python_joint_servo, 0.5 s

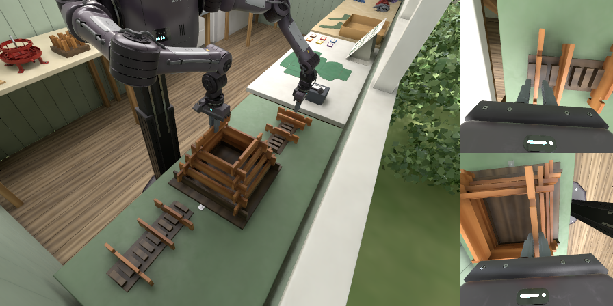R joints 89 6 -109 108 -72 -6 87, 325 34 241, 0 0 -100, -97 -24 0, 9. L joints 66 68 -122 54 -38 21 -78, 358 627 79, 0 -1 -100, 24 -97 1, 22. Torso joints 930. Base. Camera 854 -427 850, -47 50 -73, 69 72 5
right.servo_j([1.557, 0.102, -1.898, 1.877, -1.257, -0.111, 1.514])
right.gripper.move(0.009)
left.servo_j([1.151, 1.189, -2.123, 0.937, -0.667, 0.364, -1.356])
left.gripper.move(0.022)
torso.move(0.930)
base.move(0.000, 0.000, 0.000)

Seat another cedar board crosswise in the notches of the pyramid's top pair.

right.servo_j([1.557, 0.107, -1.900, 1.882, -1.256, -0.113, 1.512])
right.gripper.move(0.000)
left.servo_j([1.157, 1.194, -2.122, 0.952, -0.671, 0.352, -1.351])
base.move(0.000, 0.000, -0.001)
